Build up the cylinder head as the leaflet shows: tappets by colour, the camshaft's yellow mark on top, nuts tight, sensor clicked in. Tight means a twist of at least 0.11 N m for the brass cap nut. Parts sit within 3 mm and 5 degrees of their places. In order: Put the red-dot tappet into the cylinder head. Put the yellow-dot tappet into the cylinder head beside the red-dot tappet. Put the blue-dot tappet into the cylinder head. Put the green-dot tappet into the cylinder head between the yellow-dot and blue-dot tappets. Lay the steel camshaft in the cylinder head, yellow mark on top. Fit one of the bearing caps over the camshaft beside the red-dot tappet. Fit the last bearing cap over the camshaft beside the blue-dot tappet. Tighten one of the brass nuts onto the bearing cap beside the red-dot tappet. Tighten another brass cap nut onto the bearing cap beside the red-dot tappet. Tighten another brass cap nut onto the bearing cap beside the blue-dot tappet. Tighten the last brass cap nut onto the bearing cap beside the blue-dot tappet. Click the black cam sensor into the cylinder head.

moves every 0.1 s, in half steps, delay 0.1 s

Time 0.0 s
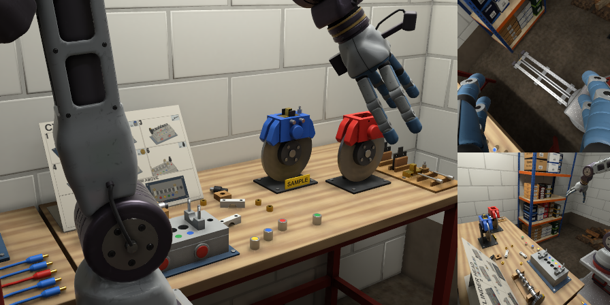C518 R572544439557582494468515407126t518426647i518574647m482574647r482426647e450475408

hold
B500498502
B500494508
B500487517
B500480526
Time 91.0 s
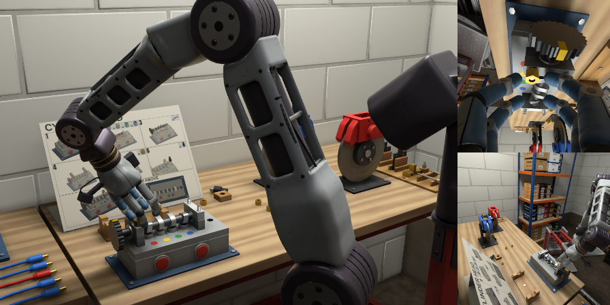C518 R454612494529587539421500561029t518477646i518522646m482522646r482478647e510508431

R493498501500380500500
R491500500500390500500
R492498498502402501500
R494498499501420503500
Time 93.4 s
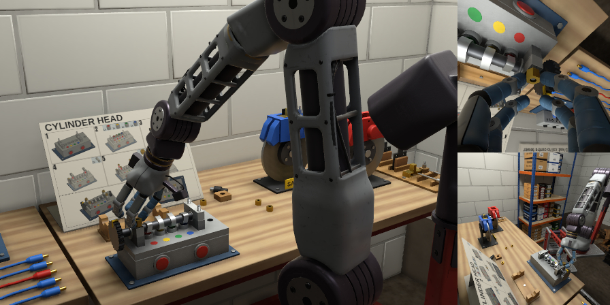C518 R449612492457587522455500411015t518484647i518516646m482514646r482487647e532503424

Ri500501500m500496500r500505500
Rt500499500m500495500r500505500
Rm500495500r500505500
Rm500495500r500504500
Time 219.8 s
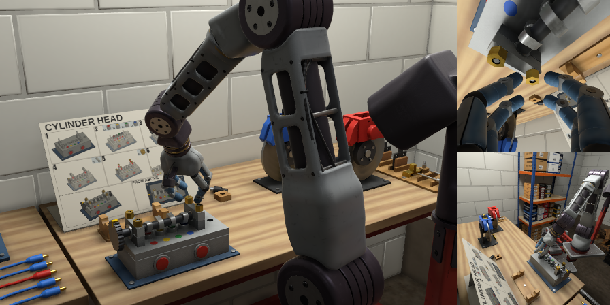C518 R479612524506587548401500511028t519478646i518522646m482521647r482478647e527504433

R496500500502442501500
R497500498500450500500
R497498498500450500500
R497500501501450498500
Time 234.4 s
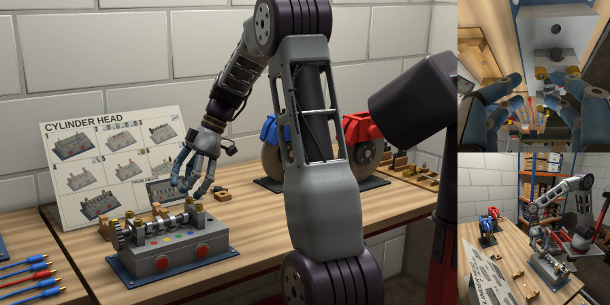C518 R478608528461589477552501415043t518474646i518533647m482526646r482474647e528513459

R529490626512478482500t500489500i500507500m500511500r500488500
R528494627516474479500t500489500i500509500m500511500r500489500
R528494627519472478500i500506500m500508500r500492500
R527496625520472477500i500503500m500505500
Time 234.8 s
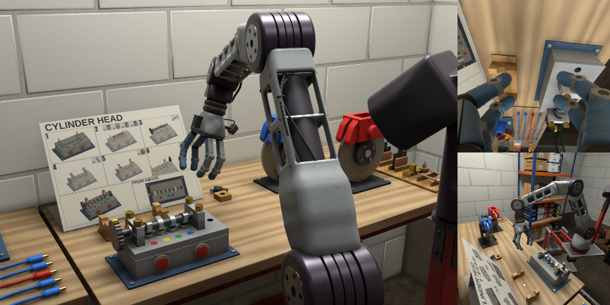C518 R484606553477595480566500425065t518460647i518541647m482539647r482461647e524524477

R527494625524470477500i500500499
R525494624526468478500i500499500
R527494625528466479500
R526496626530466480500
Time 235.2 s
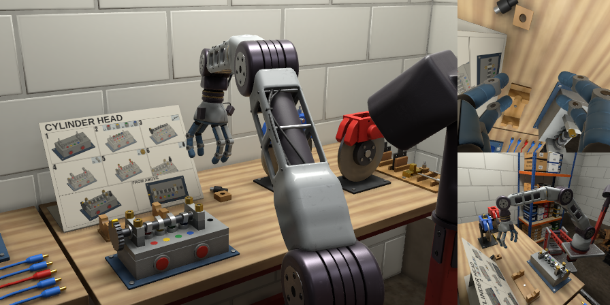C518 R490605578495600493581500441066t518459647i518541646m482541646r482460647e520538491

R528498627530468482500
R525514619529468484500
R524546605528470486500
R516580575525474489500
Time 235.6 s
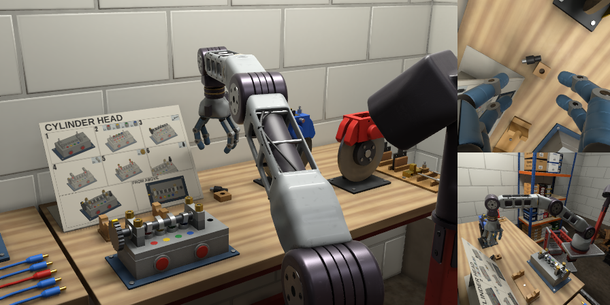C518 R496608602505599513592500460065t518459646i518541647m482541646r482459647e518555504

R507606541523478492500
R499604511517484494500
R497584498
R497552498
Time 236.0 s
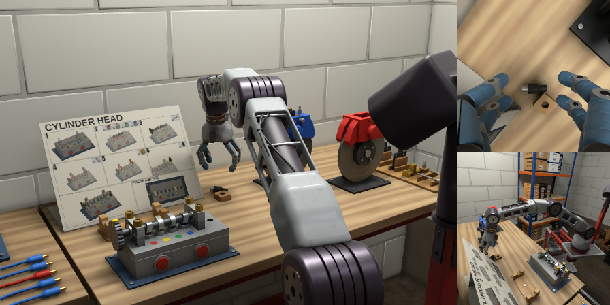C518 R497627608508597524595499470065t518459647i518541647m482541646r482459647e517553503

R500524500502500501500
hold
hold
hold
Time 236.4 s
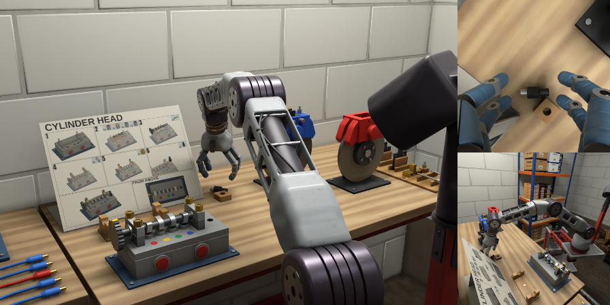C518 R497630608508597525596500470065t518459647i518541647m482541646r482459647e517553503

R501524498
R502546497500502500500
R502560497
R501552498t500502500i500498500m500498500r500502500
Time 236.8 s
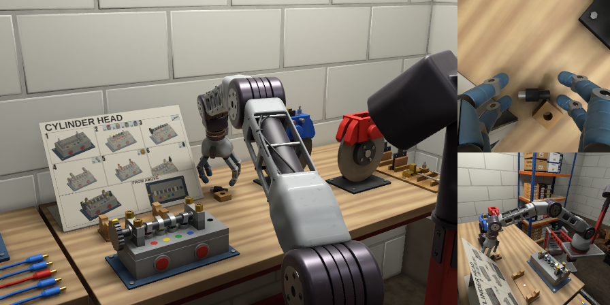C518 R497638608508597525595500470065t518459647i518541647m482541646r482459647e517555503

R501534498t500505500i500495500m500495500r500505500
Rt500505500i500495500
R500500500t500505500i500495500m500495500r500505500
Ri500495499m500495499r500506499
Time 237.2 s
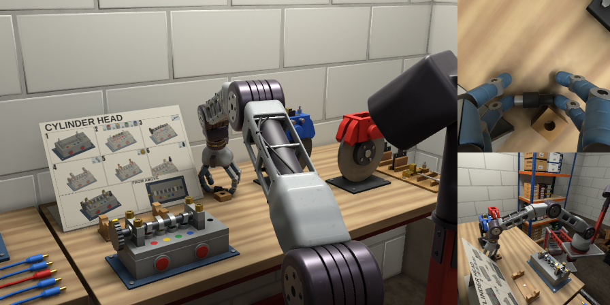C518 R497642608508596525595500470055t518465647i518536647m482536647r482464647e517556504

Rt500515497i500478495m500478495r500522495
R500496500t500525492i500465488m500464488r500536487
R505476498500494500500t500497500i500504501m500499500r500501500
R514454492500486500500i500517505m500500501
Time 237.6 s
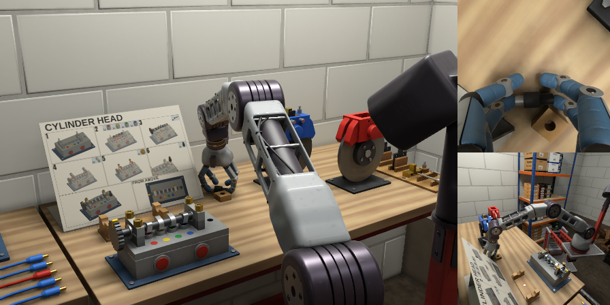C518 R497641608508597525596500471015t518481642i518512641m482533646r482467646e517555504

R531456469500460500500t500486504
R543474448500434500500
R548490438500418500500m500497500
R544498437501416498500m500496500
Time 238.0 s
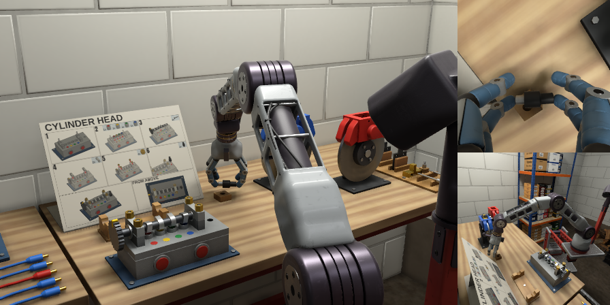C518 R504635599497597526600500510049t518467646i518532647m482535647r482466647e525541496

R543500439501416498500r500503500
R543504439501416498500
R540520444498426499500m500496499
R533536452498440499500r500504500
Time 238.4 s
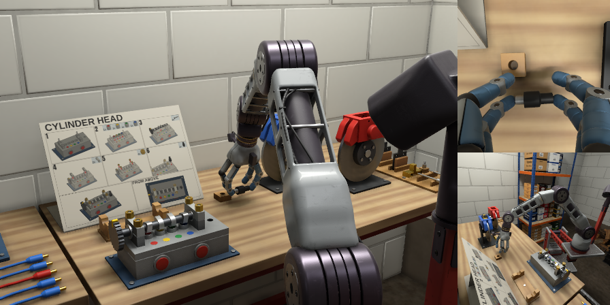C518 R512636587484596521579499562049t518467646i518532647m482535647r482465647e533533489

R520538472500464500500m500495499
R509528489500484500500
R501516498r500505499
R500506500
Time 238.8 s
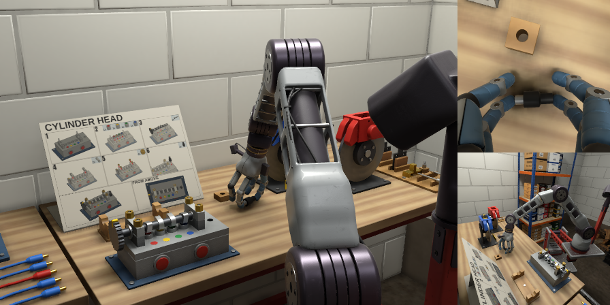C518 R515642583481597518567500574049t518467646i518532647m482534647r482465647e535534490

Rm500495499r500506499
hold
Rr500506499
Rt500496500i500504500m500498499r500502499
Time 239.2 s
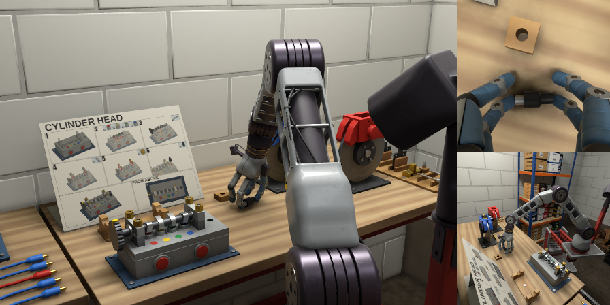C518 R515642583481597518568500574049t518467646i518532647m482534647r482466647e535534490

Rt500492500i500508500m500503499r500498499
Rt500491500i500509500m500506499r500495499
Rm500506500r500494500
Rm500505500r500495500
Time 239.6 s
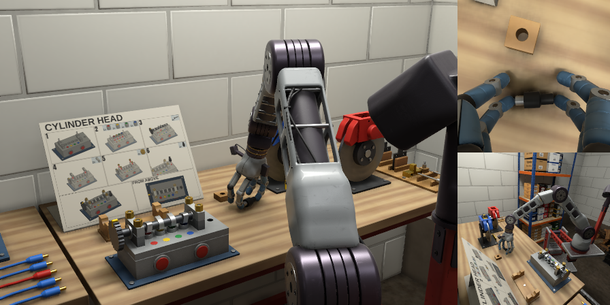C518 R515642583481597518568500574066t518459646i518541647m482539646r482461646e535534490

Rm500503501
R500492500500504500500
R500478500500508500500
R501470503497524498500t500504500i500496500m500496500r500504501
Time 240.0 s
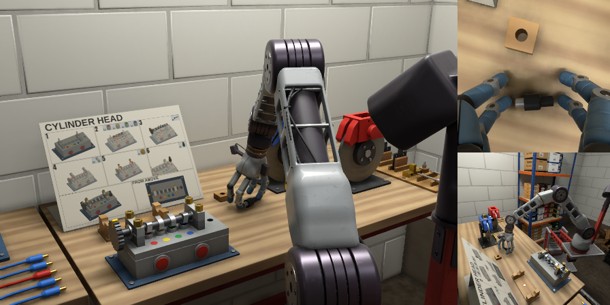C518 R515640583481597518569500572068t518458646i518542647m482542647r482459646e535533489

R503478506493550496500t500507500i500493500m500492500r500507501
R505488507490570494500t500510500i500490500m500489500r500510500
R506492506488580493500t500511500i500489500m500489500r500511500
R509494505487582495500i500493500m500493500r500503500
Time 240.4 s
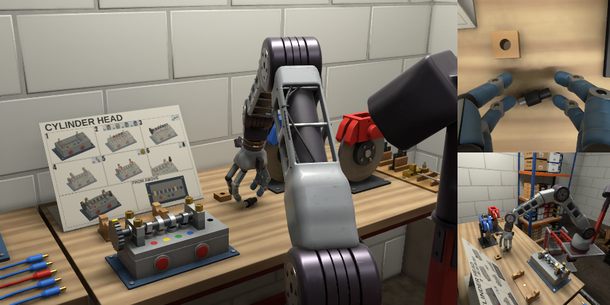C518 R516637584493598517593500537048t518468647i518532647m482532647r482468647e532533489

R510494506485582498500t500509498i500486497m500486497r500514497
R511494504486582501500t500501500i500499500m500499500r500502500
R511494501486582501500t500502500i500498500m500499500r500503500
R512492500486582504500t500510497i500486496m500486496r500513496
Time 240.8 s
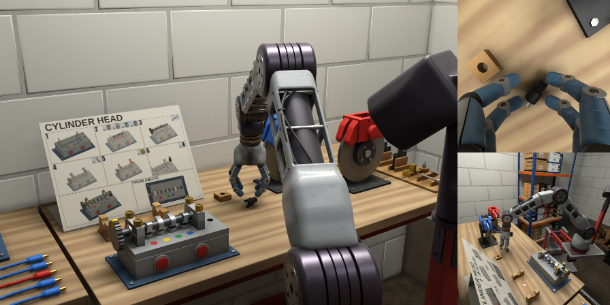C518 R519636585502600509598500480036t518474646i518526646m482526646r482475646e531536492

R512494500487580507500t500500501i500499500m500499500r500500501
R510494499490570506500t500498501i500503501m500503501r500497501
R507494499491552504500
R505496498494532503500
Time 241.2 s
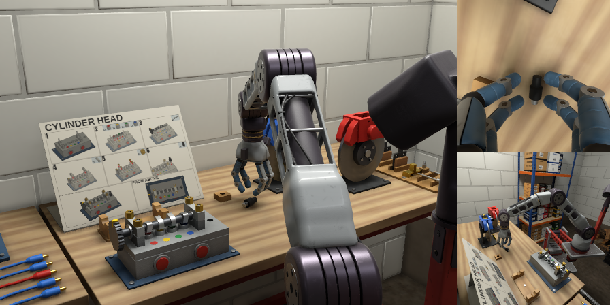C518 R521634584501600501577500437032t518476646i518524646m482524646r482476646e532539495

hold
hold
hold
R503518499500498500500
R504538497500496500500
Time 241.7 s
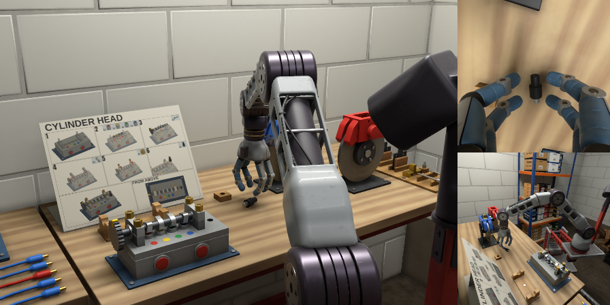C518 R521634584500600500574500432033t518475646i518525646m482525646r482475646e532540496

R504550497500496500500
R501544498t500501500i500499500m500499500r500501500
R500528500t500504500i500496500m500496500r500504500
R500512500
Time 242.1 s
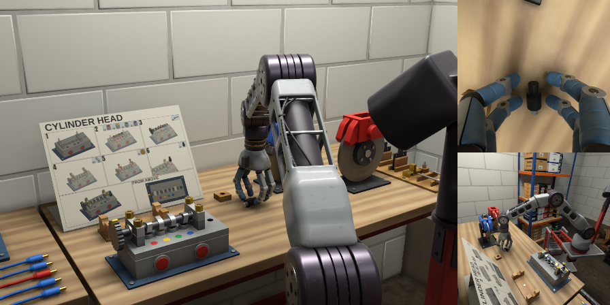C518 R522643584500600500575500434032t518476646i518524646m482524646r482476646e532542498

Rt500504500i500496500m500496500r500504500
Rt500504500i500496500m500496500r500504500
Rt500504500i500496500m500496500r500504500
Rt500503499i500494498m500494498r500505498
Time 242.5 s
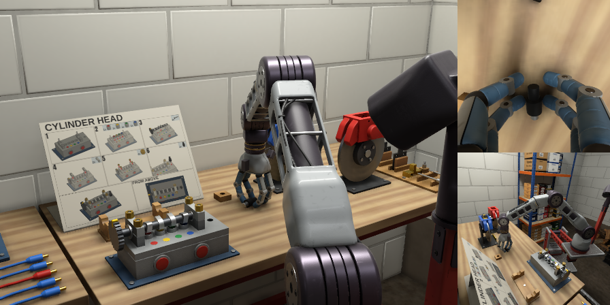C518 R522644584500600500575500434022t518482646i518519646m482519646r482481646e532542498

Rt500513495i500481492m500480492r500520492
Rt500521490i500469484m500467483r500532483
Rt500520489i500472484m500466481r500534481
R500496500t500491504i500513506m500500501r500501501
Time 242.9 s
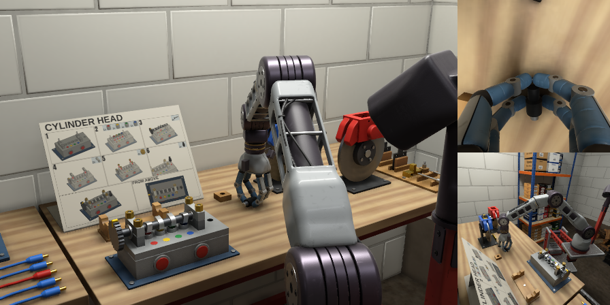C518 R522644584500600500575500434000t518493642i518503640m482516645r482483645e532542498

R500474500t500490505r500500502
R500448500502496501500t500491504i500514506m500500502
R499416502504478509500i500507502r500503500
R496398500505456519500i500502501m500498500
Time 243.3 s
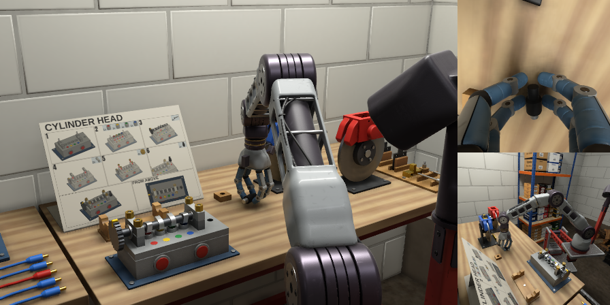C518 R522637584499600501576501436017t518483647i518516646m482519648r482481647e533539495

R490398490508436527500m500497499r500504499
R479418477508424532500t500501500
R473444462507420533500m500496499r500504499
R467468452506420535500m500496498
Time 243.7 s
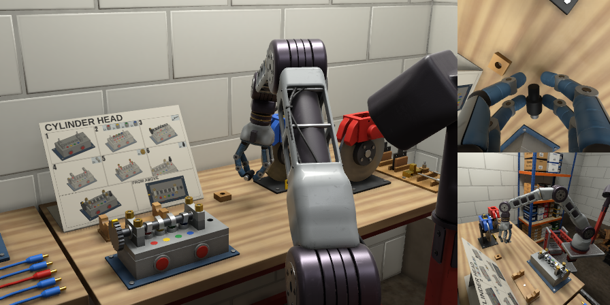C518 R518618581480598500595520476018t518483647i518517647m482519648r482482647e537532488

R468484446508420539500r500505499
R467492445511422543500m500495498
R468496443515424547500r500505498
R469500444518428549500r500505498
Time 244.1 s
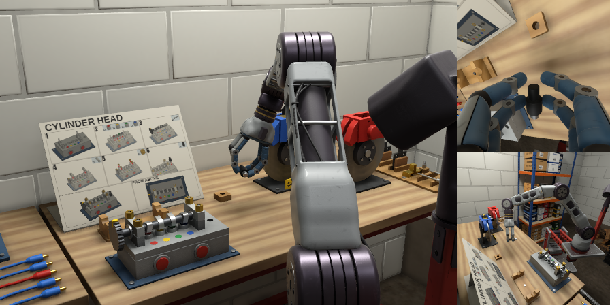C518 R511615569456589488584545529017t518484647i518517647m482518647r482482648e541530486

R473498442524434552500m500494498
R473498442528438557500r500506498
R477496439533444560500
R478498437539450563500m500494498
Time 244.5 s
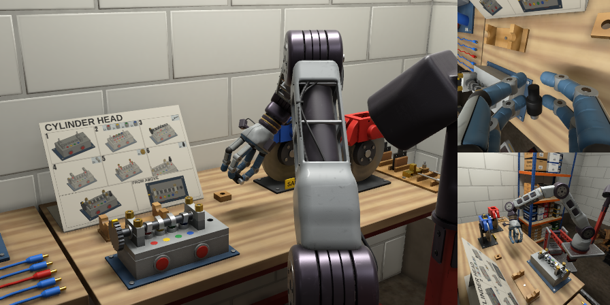C518 R504614557433571477541561569017t518484647i518517647m482518647r482482647e544529486

R480496434542458564500m500493498
R481498432545464568500r500506497
R479500427548474570500r500507497
R478502419550484571500
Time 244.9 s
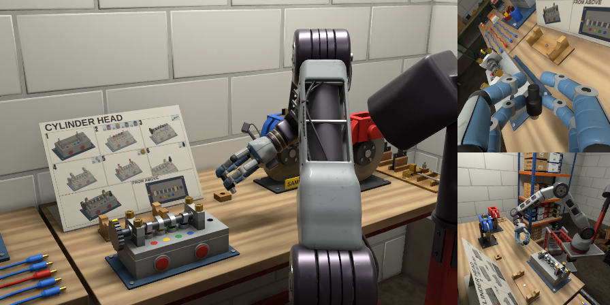C518 R499612544414542472493544589017t518484647i518517647m482518647r482482647e548529485

R475506409551496569500m500492498
R473510405546504565500
R474514419532506545500
R478518444516504525500r500508498
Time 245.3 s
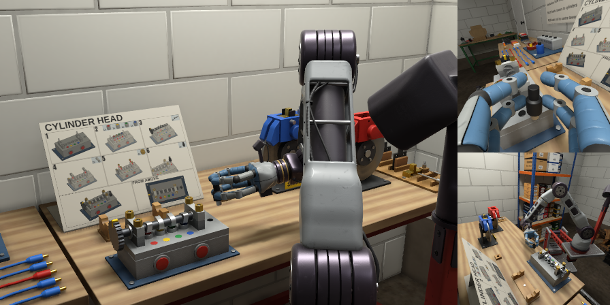C518 R494612526402506479480505598017t518484647i518517647m482518647r482482647e550530486

R488514473506502510500
Rm500492497
Rm500491497
Rr500509497
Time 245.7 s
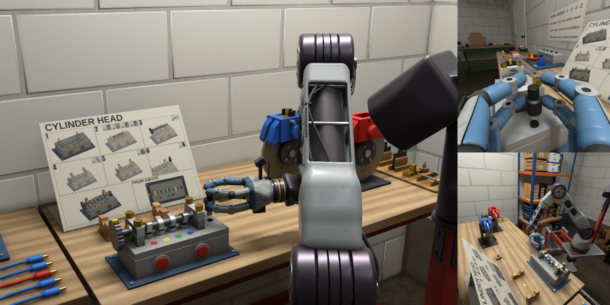C518 R492614521402500481481500598017t518484647i518517647m482517647r482482647e549531487

hold
R503506499499500497500
R503516499499500493500r500510497
R503520499499498493500m500491497
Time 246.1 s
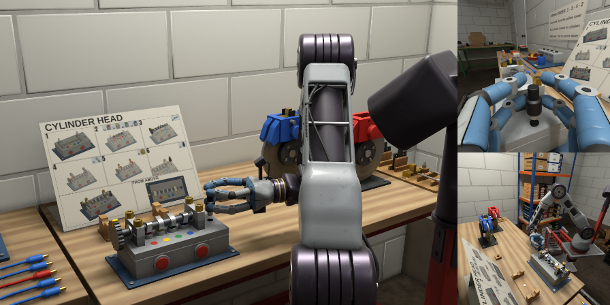C518 R492616521402502481481500598017t518484647i518517647m482517647r482482647e549531487

R498514499
R496508500
R496506500r500510496
R498506499r500511496
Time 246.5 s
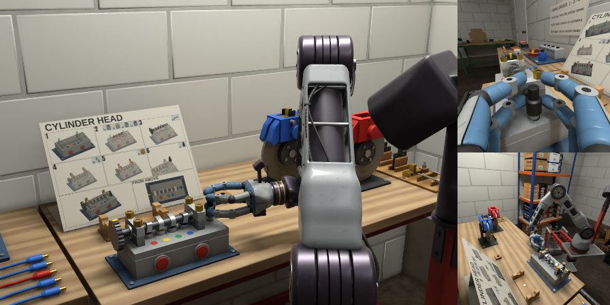C518 R492618521402503480480501598017t518484647i518517647m482517647r482482647e549532488

R500506500m500490497
R500508500
R500510500
R500510500
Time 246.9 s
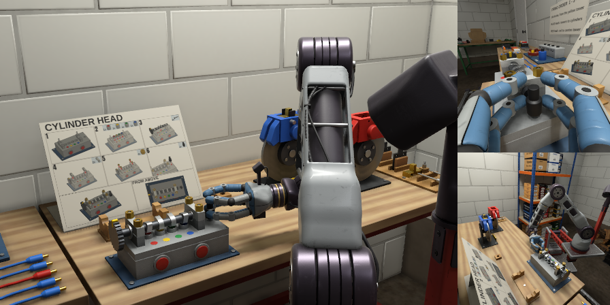C518 R492620520402503480480501598017t518484647i518517647m482517647r482483647e549533489

R500510500r500511496
R500508500
Rm500489496
Rr500511496
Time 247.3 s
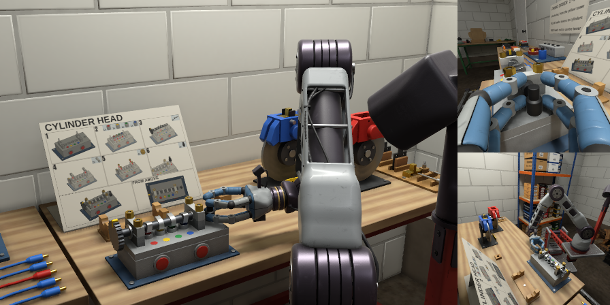C518 R492621520402503480480501598017t518484647i518517647m482518647r482483647e549534490

Rr500512496
hold
Rt500502500i500498500m500494498r500506498
Rt500505500i500495500m500498500r500502500
Rt500505500i500494500m500499500r500501500
Rt500505500i500494500r500501500
R500502500t500505500i500494500
Rt500505500i500494499
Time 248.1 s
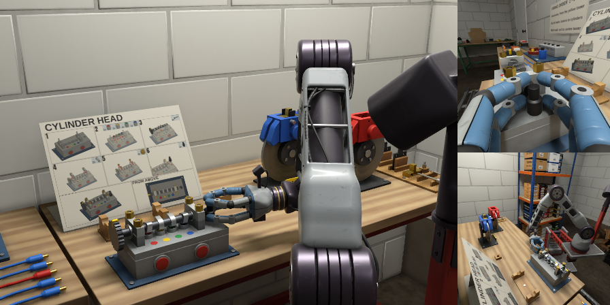C518 R492621520402503480480501598005t518490647i518511647m482519647r482482647e549534490

Rt500505500i500494499
Rt500507497i500489495m500485495r500514495
Rt500517489i500474484m500469485r500530485
Rt500512493i500481489m500477490r500523490
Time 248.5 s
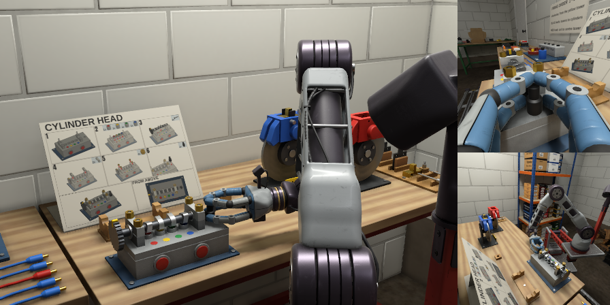C518 R492621520402503480480501598000t518495646i518506646m482517647r482483647e549534490

Rt500504497i500491495m500487495r500512495
R503504499t500499499i500499499m500494498r500505498
R503506499t500499499i500500499m500494498
R500508500
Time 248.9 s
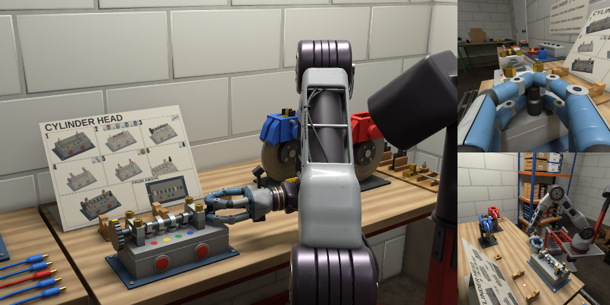C518 R492621520402503480480501598000t518493645i518506645m482518647r482483647e549534491

R500510500t500506497i500491496m500485494r500514495
R500512500t500519490i500474484m500467483r500532484
R502514501t500529480i500461469m500454468r500545469
Rt500529480i500460468m500453467r500546468
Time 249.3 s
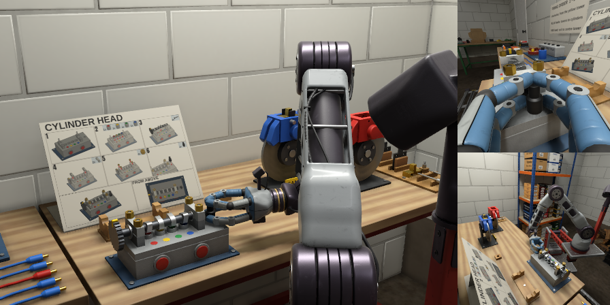C518 R491622520402503480480501598000t519494644i518505644m482517647r482484646e549535491

Rt500529480
hold
hold
R504506500t499523486i500465476m500460475r500539476
R504500500t499518490i500473483m500467482r500532483
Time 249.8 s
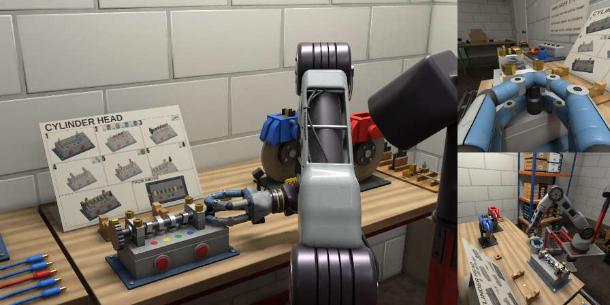C518 R491622520402502480480501598000t519496644i518505644m482516646r482484646e549535492

R504496500t499512494i500481490m500476489r500523489
R504494500t500508497i500487494m500482493r500517493
R504490500t500505498i500491496m500486495r500513495
R503488499t500504499i500493498m500488496r500511497
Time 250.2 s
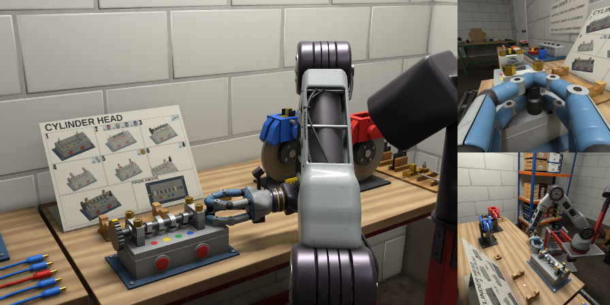C518 R492622520402503480480501598000t519494645i518505645m482517647r482484646e549534491

Rt500503499i500495498m500490496r500509497
Rt500502499i500496499m500491497r500507498
R502494501t500502499i500497499m500492497r500506498
Rt500502499m500493497
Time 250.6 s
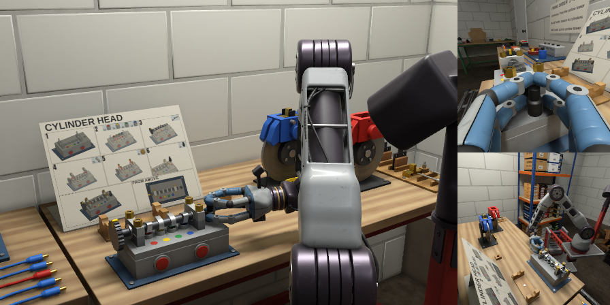C518 R492621520402503480480501598000t519493646i518506646m482518647r482483647e549534490

Rt500502500i500498499m500493498r500505498
Rt500501500m500494498
Rr500505498
Rt500501499i500499499r500504498
Rt500496500i500504500m500498499r500501499
Rt500488501i500513501m500503499r500496500
Rt500484500i500517501m500506499r500493500
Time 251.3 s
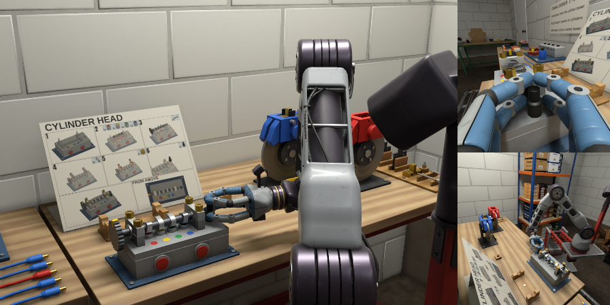C518 R492621520402503480480501598002t519490646i518508646m482519647r482482647e549534490

Rt500487500i500514501m500506500r500493500
hold
Rm500502500r500498500
hold
